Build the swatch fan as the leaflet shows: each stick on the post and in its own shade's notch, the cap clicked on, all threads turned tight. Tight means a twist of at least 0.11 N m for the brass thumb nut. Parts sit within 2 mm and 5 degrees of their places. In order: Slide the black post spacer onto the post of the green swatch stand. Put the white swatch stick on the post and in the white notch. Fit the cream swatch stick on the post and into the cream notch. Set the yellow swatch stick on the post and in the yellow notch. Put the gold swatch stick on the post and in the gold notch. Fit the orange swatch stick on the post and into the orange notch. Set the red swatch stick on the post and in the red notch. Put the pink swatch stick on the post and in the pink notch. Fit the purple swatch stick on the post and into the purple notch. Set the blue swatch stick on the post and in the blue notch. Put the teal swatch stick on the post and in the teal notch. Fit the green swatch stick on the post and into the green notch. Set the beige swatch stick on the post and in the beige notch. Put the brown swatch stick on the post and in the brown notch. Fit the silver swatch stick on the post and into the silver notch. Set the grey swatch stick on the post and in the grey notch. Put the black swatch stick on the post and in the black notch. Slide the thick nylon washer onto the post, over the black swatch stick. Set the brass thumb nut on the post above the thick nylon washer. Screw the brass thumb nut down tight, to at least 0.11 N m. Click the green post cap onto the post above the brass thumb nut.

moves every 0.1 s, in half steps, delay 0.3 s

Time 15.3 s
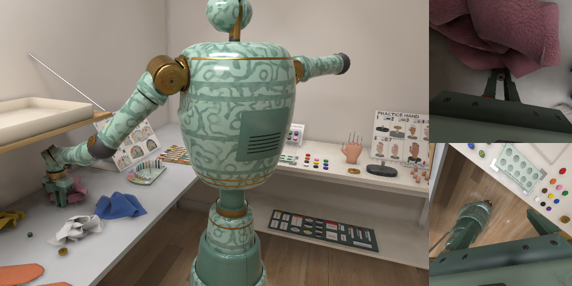C519 R578590630500600501588500547110e634518586 L348661517500600500595500469016e408581483

L575474454
L597478444
L612474445
L616466451e576500405
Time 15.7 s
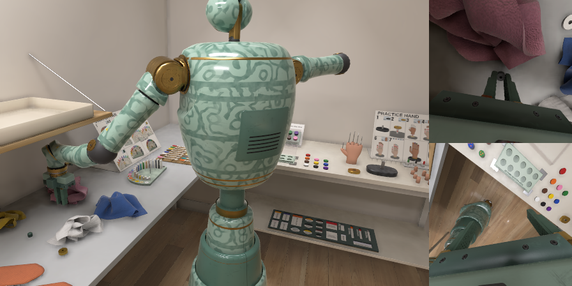C519 R578590630500600501588500547110e634518586 L354654513500600500595500469016e414584470

L614458465
L610456483499494497500
L593464518499480497500
L578474550499462497500e525518512
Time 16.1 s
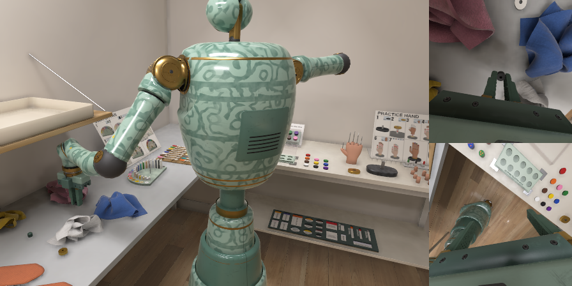C519 R578590630500600501588500547110e634518586 L377648502499600500595501469016e430584449

L564484584501446498500e514538549
L558490607501434498500e510550578
L554494616501426498500e511552598
L552492620501422498500e520550611
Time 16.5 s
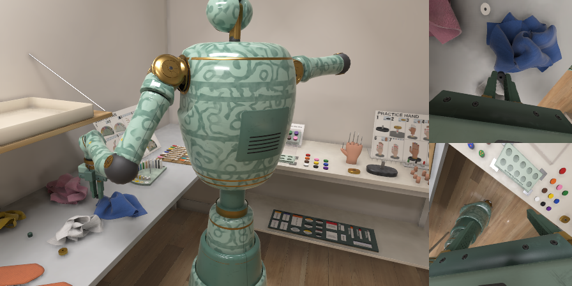C519 R578590630500600501588500547110e634518586 L397641510500600499600500494016e436587449

L547490620500418500500e531544621
L545486621502412501500e542536631
L538484622502410501500e549526636
L531484625503412499500
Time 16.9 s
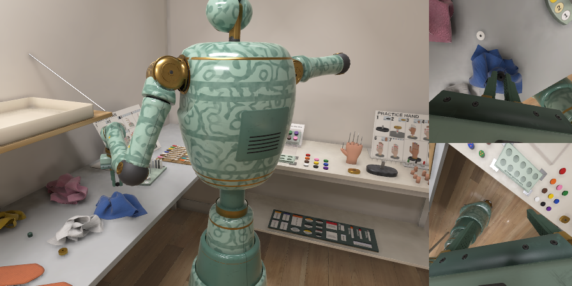C519 R578590630500600501588500547110e634518586 L406639532501600499592500540016e440597472

L522486626500428500500
L515490627500450500500
L508496628502472501500
L503498625502488501500
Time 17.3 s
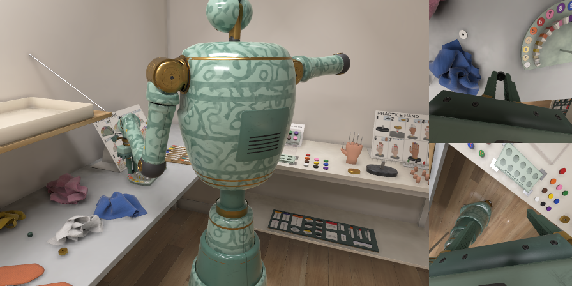C519 R578590630500600501588500547110e634518586 L414636558501600500551500586016e449600501

L500500613503496499500
L496500593
L496502565
L497502539
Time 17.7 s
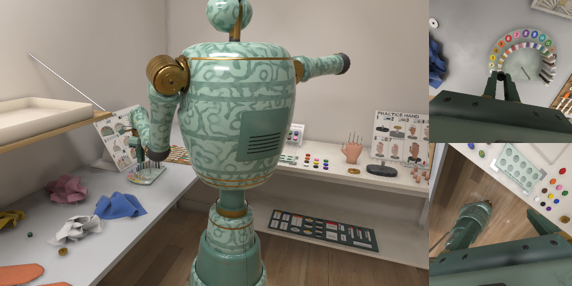C519 R578590630500600501588500547110e634518586 L416635585501600498535501594016e444592523

L499502517
hold
hold
hold
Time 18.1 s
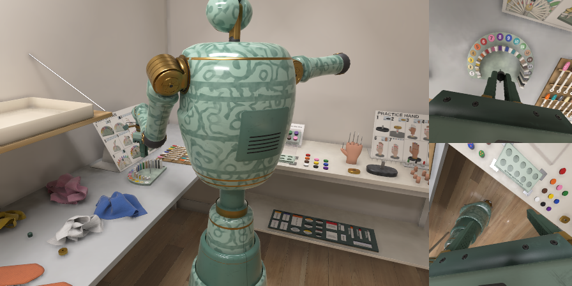C519 R578590630500600501588500547110e634518586 L416635598501600499535500594016e441587530

hold
hold
hold
L506500496
L514502493e504506491
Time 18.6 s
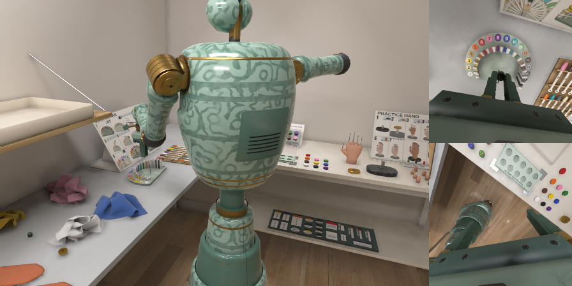C519 R578590630500600501588500547110e634518586 L416635598501600500535500594016e441587530

L525506490
L530508488
L527506489
L521506492
L511508496
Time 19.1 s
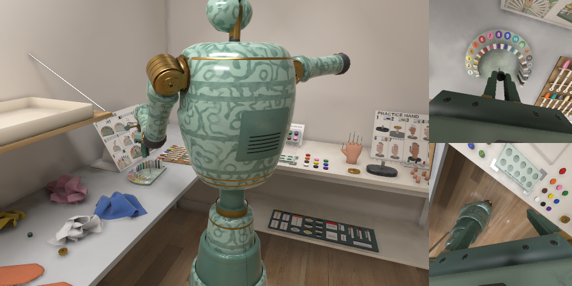C519 R578590630500600501588500547110e634518586 L419636596501600500535500594016e443589527

L503510499
L500514500
L500518500
L501528498
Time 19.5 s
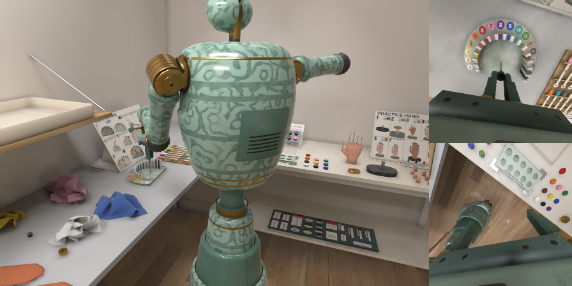C519 R578590630500600501588500547110e634518586 L423637595501600500535500594016e445590526

L501538498
L498544499
L498544499
L500544500
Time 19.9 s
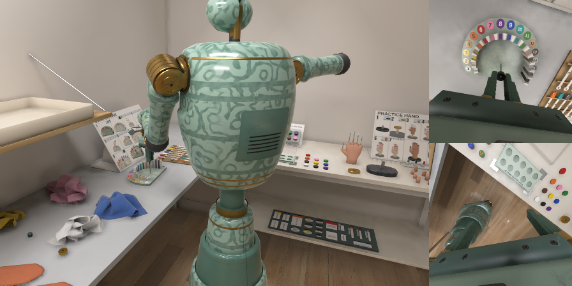C519 R579590630500600501588500547110e634518586 L423642595501600500535500594016e444590525

L500542500
L500536500
L500528500500500500513
hold
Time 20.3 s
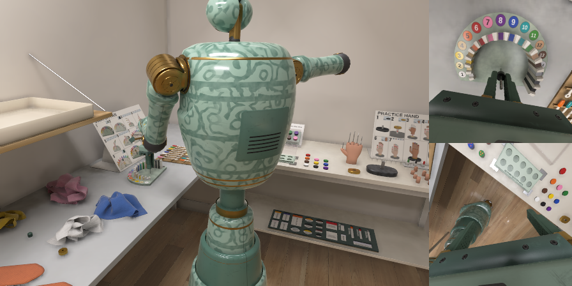C519 R578590630500600501588500547110e634518586 L423652595501600500535500594016e442590526

hold
hold
hold
hold
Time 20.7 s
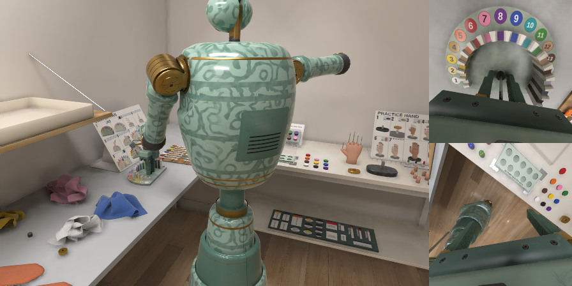C519 R578590630500600501588500547110e634518586 L423657595501600499535500594029e442589526

L500488500
L499472497
L501448498
L501430498e507504494
L500422496500498500500
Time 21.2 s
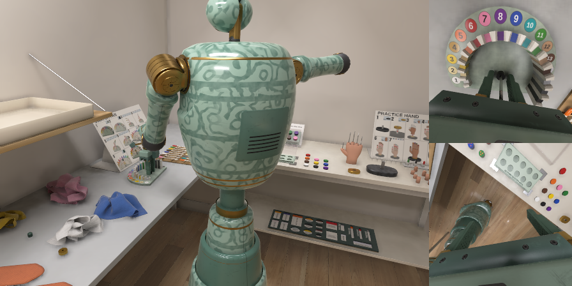C519 R578590630500600501588500547110e634518586 L423655595501600499535500594029e442590526

L502428487500494500491
L506446463500484500500
L508466435499474502500
L510486405497464501500
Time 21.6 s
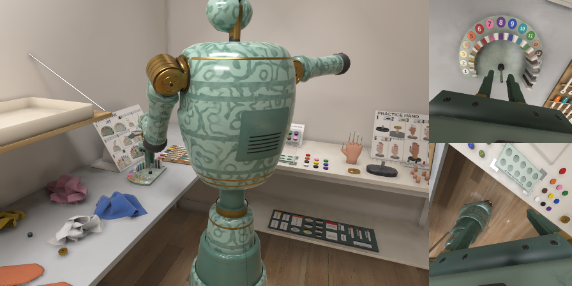C519 R578590630500600501588500547110e634518586 L423641594501600500534500594028e445591525

L511498388497456501500e566534430
L511508392497456501500e547530420
L511514412499464502500e528522427
L508516437498474499500e519512447
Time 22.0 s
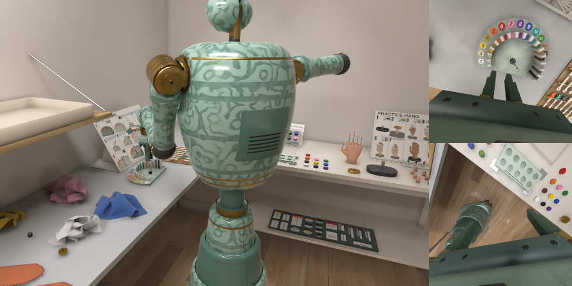C519 R578590630500600500588500547110e634518586 L425635580500600501513499599020e457598513

L505512462498484499500e515506469
L501506483
hold
hold
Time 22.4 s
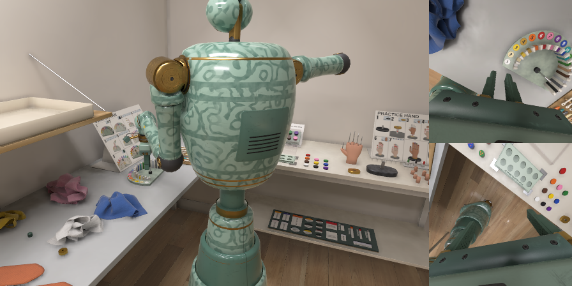C519 R578590630500600501588500547110e634518586 L426637563500600500490500600020e461601501

hold
Le494500495
Le477502487
Le467502482
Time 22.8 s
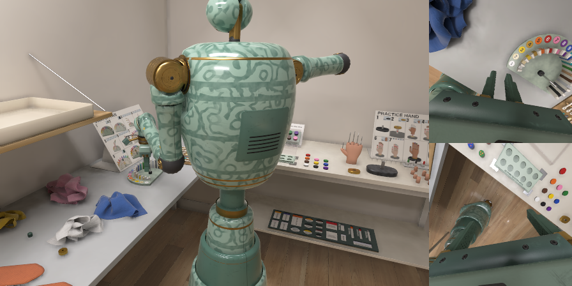C519 R578590630500600501588500547110e634518586 L426638562500600500489500599020e462601501

L501500498
hold
hold
hold
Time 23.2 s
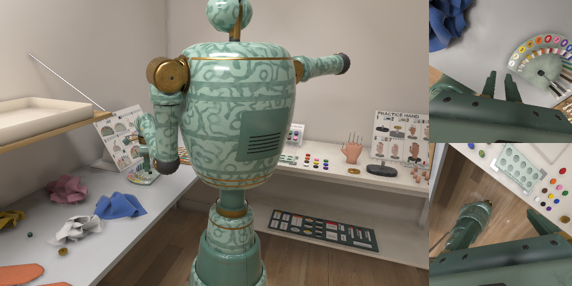C519 R578590630500600501588500547110e634518586 L426638562500600500489500599020e457601499

hold
hold
B502497496
B506493490
B510488482
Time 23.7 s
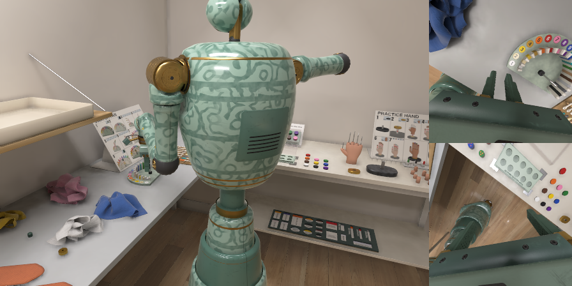C519 R578590630500600501588500547110e634518586 L427638562500600500489500599020e457601498

B514483475
B518478469
B521473463
B524470458
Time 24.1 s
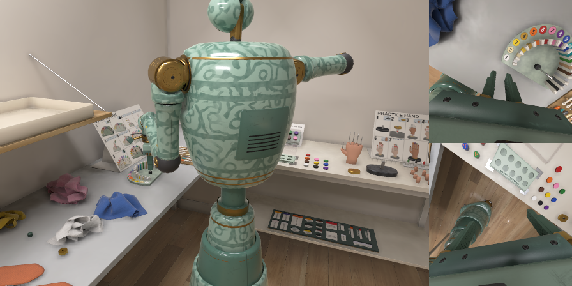C519 R586590632500600501591500542110e640518586 L432638572500600500493500600020e459601507

B527466452
B528464448
B530461445
B531459443
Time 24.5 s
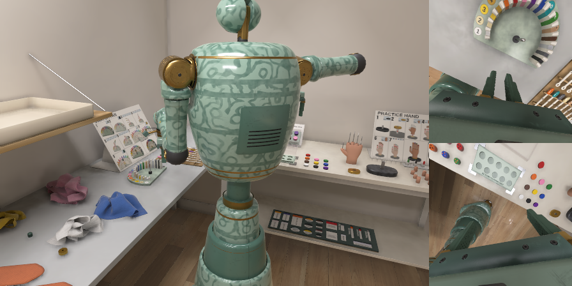C519 R608590638500600501595500531110e655518585 L447638596500600500505500600020e466601529

B532457441
B533457440
B533458441
B532458441
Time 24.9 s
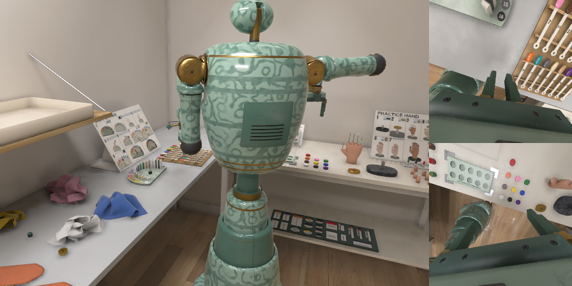C519 R638590640500600501599500515110e676518581 L472638626500600500522500598020e480601556

B531459443
B530461446
B528464450
B526467453
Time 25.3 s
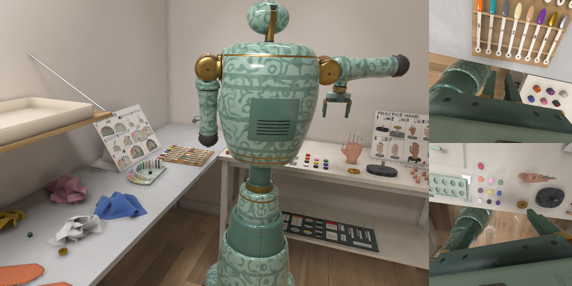C519 R669590638500600500600500498110e696518573 L503638652500600500538500592020e499601582

B523471458
B520475464
B517479471
B513484477
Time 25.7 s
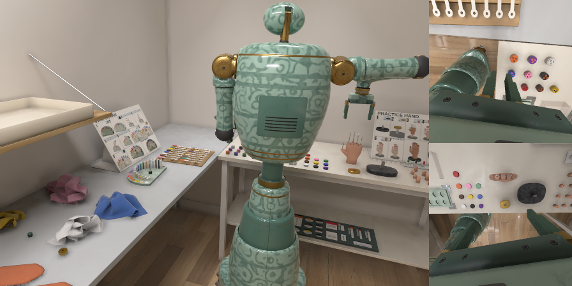C519 R693590632500600500599500484110e711518564 L531638669500600500551500586020e517601600

B509489484
B505493491
hold
hold
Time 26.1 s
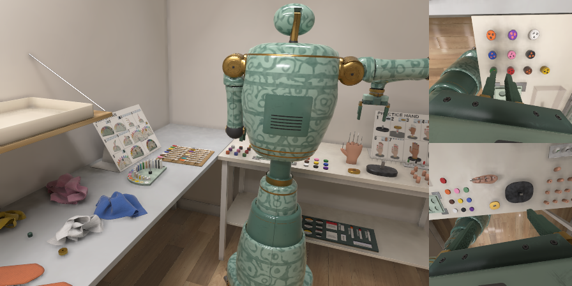C519 R706590628500600500597500477110e718518558 L546638677500600500557500582020e527601609

hold
hold
hold
L490500498
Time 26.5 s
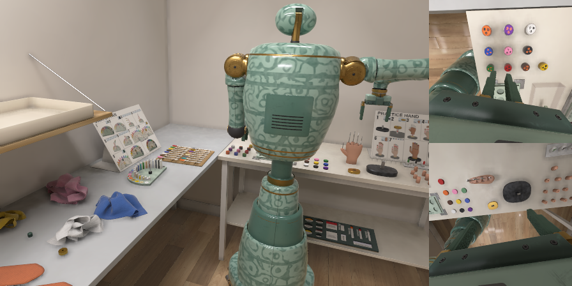C519 R706590627500600500597500476110e719518558 L547638677500600500557500582020e528601609

L474500494500498500500
L447500490500496500500
L424500488500492500500
L402502482500492500500e446502474
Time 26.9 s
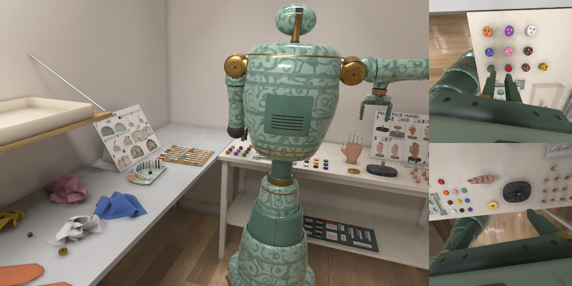C519 R706590627500600500597500476110e719518558 L545638676500600500557500582020e527601608

L387502482502490501500e433498473
L377502479500490500500e431494472
L377502479500488500500e435490474
L375502479499488502500e434488475
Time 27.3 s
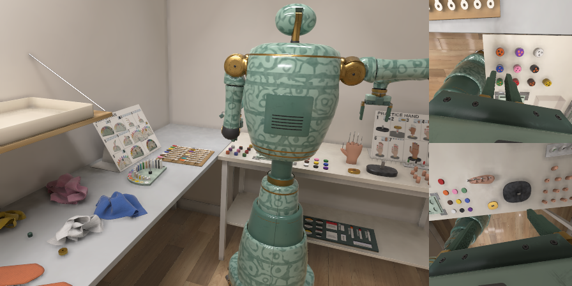C519 R706590627500600500597500476110e719518558 L526639673500600500552500586020e517602603

L375502479499490502500
L377502479500490500500
L377502479502490501500
L375502479502488501500
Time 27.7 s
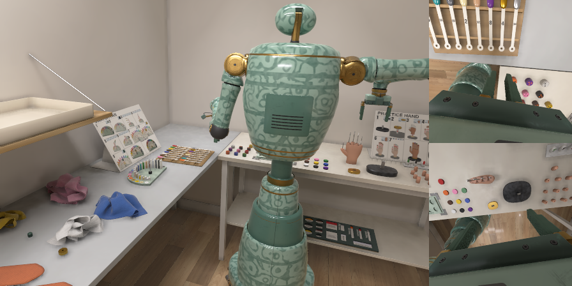C519 R706590627500600500597500476110e719518558 L499640669500600500544500590020e503599598

L375502479499488502500
L375506479499490502500
L377510479499490502500
L385514481502490501500
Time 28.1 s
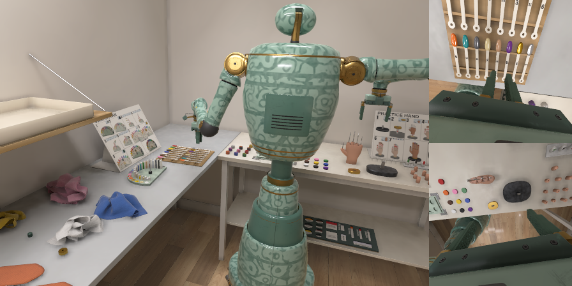C519 R706590627500600500597500476110e719518558 L473640665500600500537500593020e491594595

L399520483502490501500
L430528489499494502500
L459534494499496502500
L482534496
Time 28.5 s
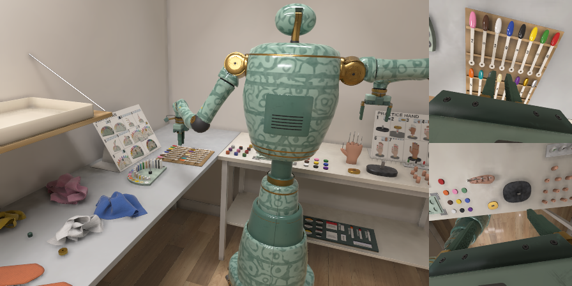C519 R706590627500600500597500476110e719518558 L447644660501600500529499596020e482590596

L496528498
L502516501
L502506501
hold
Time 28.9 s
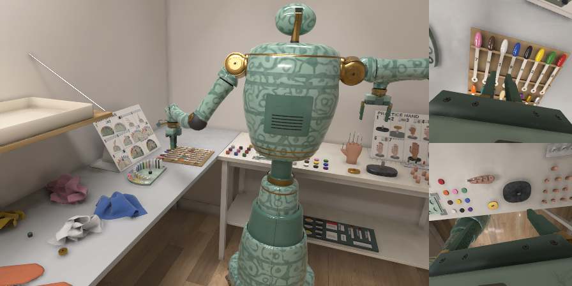C519 R706590627500600500597500476110e719518558 L444650660500600500528500596020e481589598

hold
hold
hold
hold
L499506497
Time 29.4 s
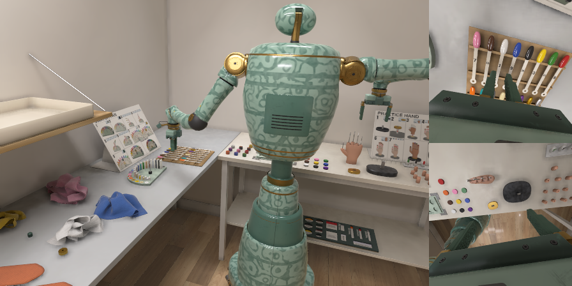C519 R706590627500600500597500476110e719518558 L444651660500600500528500596020e481589598

L500514496
L501524494
L501530494
L502528496500502500500
L501518498
L498508499
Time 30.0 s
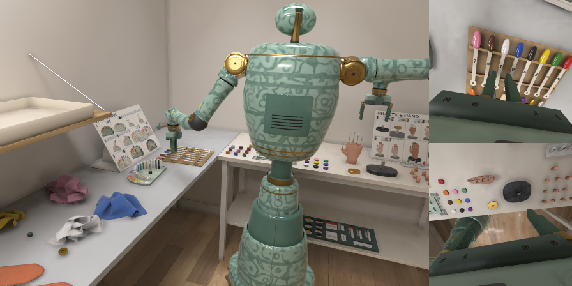C519 R706590627500600500597500476110e719518558 L444655659500600500528500596020e482589598

L500502500500500500486
L500500500
L498500499
hold
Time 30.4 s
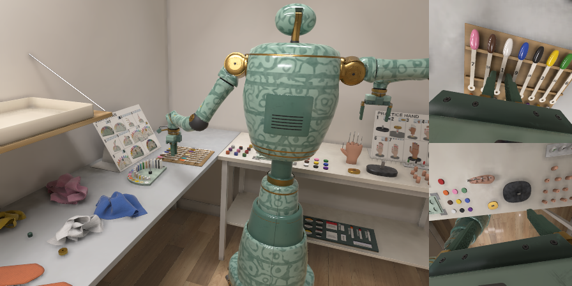C519 R706590627500600500597500476110e719518558 L444658658500600500529500596020e482589598

hold
hold
hold
hold
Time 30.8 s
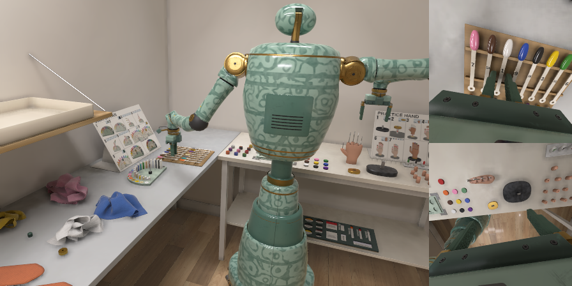C519 R706590627500600500597500476110e719518558 L444658658500600500529500596007e482589599

hold
L500488500
L500472500
L498446495502496501500
L496426485502488501500
L488418464500472500500e501498470
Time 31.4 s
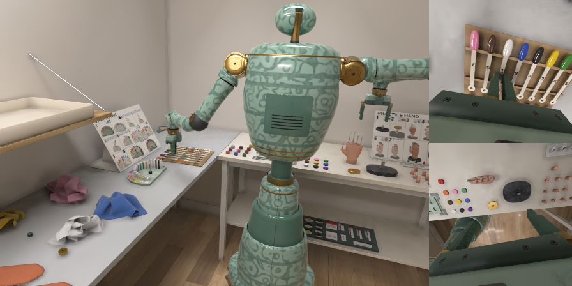C519 R706590627500600500597500476110e719518558 L444657658500600500529500596007e481589598

L478422439498454499500e505500462
L468446409499434497500
L461470391501416498500
L457488380501408498500
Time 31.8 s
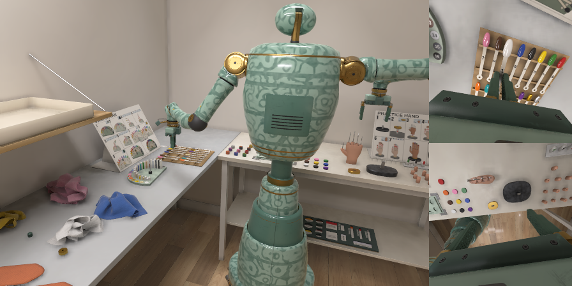C519 R706590627500600500597500476110e719518558 L441640651499600500511500599007e481589591

L456498377500406500500
L454500377500406500500e523500456
L454500377500406500500e519498465
L454500377500408500500e512496470
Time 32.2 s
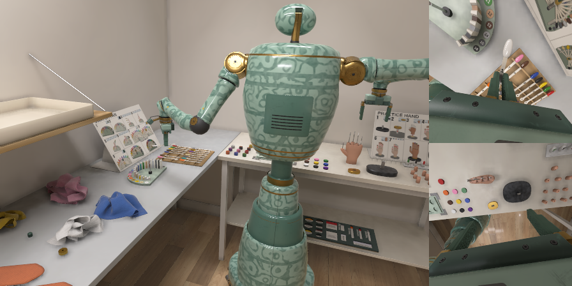C519 R706590627500600500597500476110e719518558 L433636628500600501450499586007e485589579

L457502380500410500500
L463502396500420500500
L468500414498434499500
L476500438498452499500
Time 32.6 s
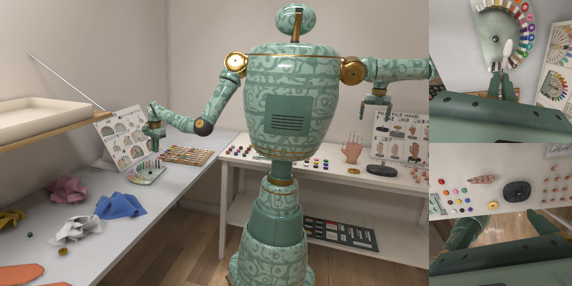C519 R706590627500600500597500476110e719518558 L423636602500600501407500536007e488588572

L487500463500470500500
L495500482
hold
hold
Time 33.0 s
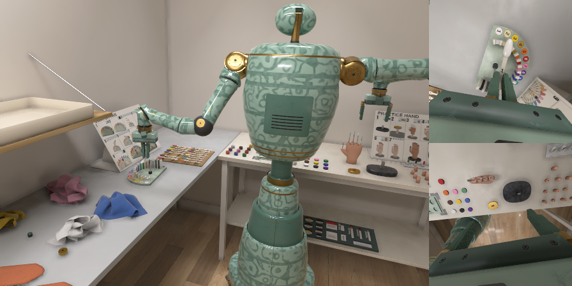C519 R706590627500600500597500476110e719518558 L418636589500600501400500499007e487586569

L499500502
hold
hold
hold
L509504491500498500500
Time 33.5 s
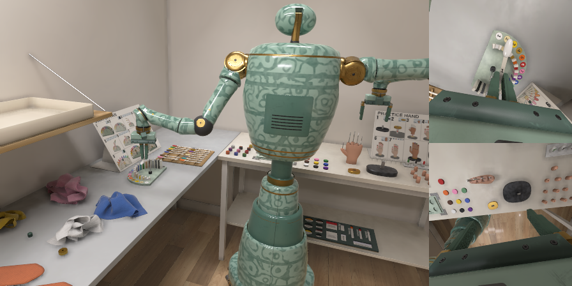C519 R706590627500600500597500476110e719518558 L418636588500600500400500498007e487586569

L518510484
L523512480
L522512482
L514512489
L504514495
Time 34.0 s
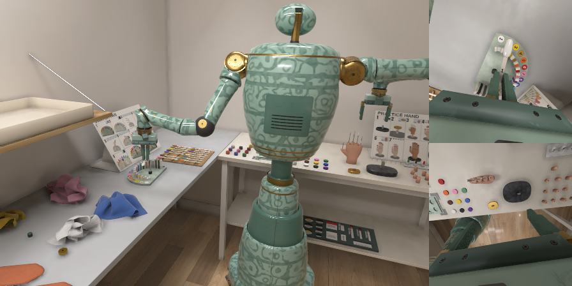C519 R706590627500600500597500476110e719518558 L421638585500600500400500497007e491587567

L500516500
L499518502
L500530500
L498544499
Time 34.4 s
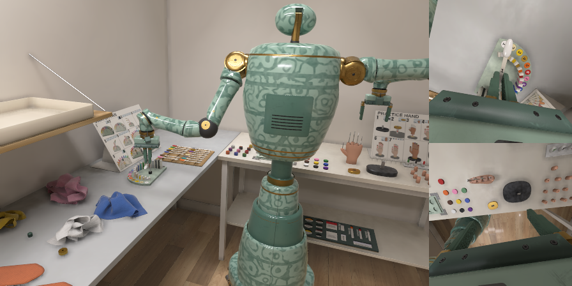C519 R706590627500600500597500476110e719518558 L423641584500600500400500497007e493588567

L497550501
L497550501
L499542502
L499532502499498502513
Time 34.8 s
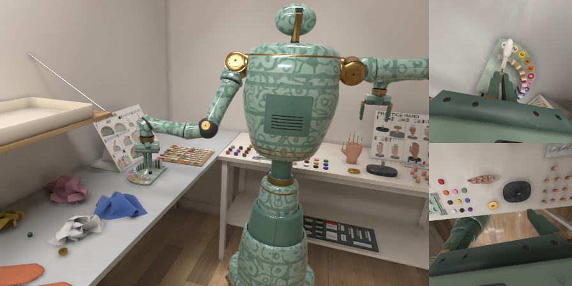C519 R706590627500600500597500476110e719518558 L423649584501600500400501498007e493589568

L499518502
L498506499500500500500
hold
L501498498
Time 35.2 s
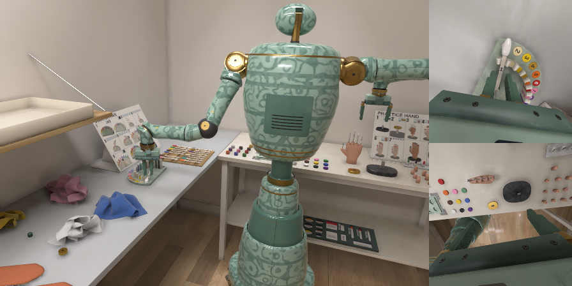C519 R706590627500600500597500476110e719518558 L423656584500600500400500497020e493589570

hold
hold
L500488500
L502474501
